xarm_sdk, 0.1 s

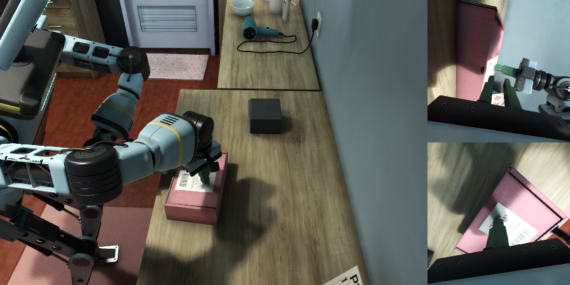R 580 -178 90, 6 -1 -100, -82 -58 -4, 0. L 463 -135 111, 95 -26 -18, 17 -5 98, 21. Base. Camera 565 -864 914, 5 71 -70, 99 -10 -3
right.set_servo_cartesian([580.3, -177.6, 90.0, -177.6, -2.3, -54.8])
right.set_gripper_position(0)
left.set_servo_cartesian([462.8, -135.4, 110.9, 100.1, 0.1, 74.7])
left.set_gripper_position(164)
base.move(0.0, 0.0, 0.0)

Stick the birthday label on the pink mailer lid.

right.set_servo_cartesian([550.8, -169.9, 98.9, -177.5, -2.4, -54.8])
right.set_gripper_position(1)
left.set_servo_cartesian([471.2, -95.1, 129.2, 101.1, -0.2, 75.0])
left.set_gripper_position(188)
base.move(0.0, -0.1, 0.0)
